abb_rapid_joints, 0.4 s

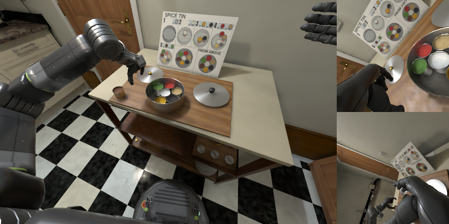R joints 53 59 6 103 -61 70 -97, 443 -277 381, -8 99 11, 96 10 -27, 96, tips 15 -12 123, 21 106 124, 4 106 125, -13 107 122, -28 104 102. L joints 91 48 -66 107 60 -85 32, 558 213 120, 9 19 -98, -95 31 -2, 42, tips 15 -7 125, 15 -86 125, 6 -43 74, -10 -40 65, -22 -39 59. Torso joints 204. Camera 139 10 431, 60 9 -79, 12 -99 -2
T_ROB_R: MoveAbsJ [53.3,59.1,6.0,103.1,-61.3,70.5,-97.2], vmax, fine, tool0;
T_ROB_R: g_MoveTo 96.0;
T_ROB_R: Set_thumb [14.9,-12.0,123.1];
T_ROB_R: Set_index [21.1,105.6,124.2];
T_ROB_R: Set_middle [3.9,106.3,125.3];
T_ROB_R: Set_ring [-12.5,106.7,121.6];
T_ROB_R: Set_little [-28.1,104.4,102.2];
T_ROB_L: MoveAbsJ [91.2,48.3,-65.6,107.3,59.7,-85.1,31.8], vmax, fine, tool0;
T_ROB_L: g_MoveTo 42.1;
T_ROB_L: Set_thumb [14.8,-7.3,124.6];
T_ROB_L: Set_index [14.6,-85.5,125.2];
T_ROB_L: Set_middle [6.3,-43.3,74.1];
T_ROB_L: Set_ring [-9.8,-40.1,64.6];
T_ROB_L: Set_little [-21.6,-39.3,59.3];
Set_torso [203.6];

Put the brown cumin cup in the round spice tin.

T_ROB_R: MoveAbsJ [53.9,59.1,5.8,103.0,-61.3,70.6,-97.0], vmax, fine, tool0;
T_ROB_L: MoveAbsJ [84.5,62.9,-61.7,107.6,65.9,-77.6,33.6], vmax, fine, tool0;
T_ROB_L: Set_thumb [14.7,-7.4,124.6];
T_ROB_L: Set_index [14.6,-85.7,125.2];
T_ROB_L: Set_middle [6.3,-43.3,74.2];
T_ROB_L: Set_ring [-9.8,-40.2,65.4];
T_ROB_L: Set_little [-21.4,-39.3,59.3];
Set_torso [202.0];
